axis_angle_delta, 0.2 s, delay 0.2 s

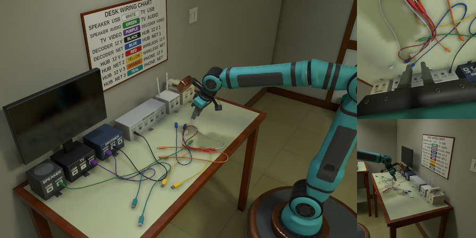R 532 -296 147, 29 -25 -92, 66 75 0, 24. Base. Camera 723 928 915, -8 -84 -54, -100 9 0

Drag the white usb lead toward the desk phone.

position: -1.1 -0.7 -1.7; gripper: 1.9
base: 0.0 0.0 0.0
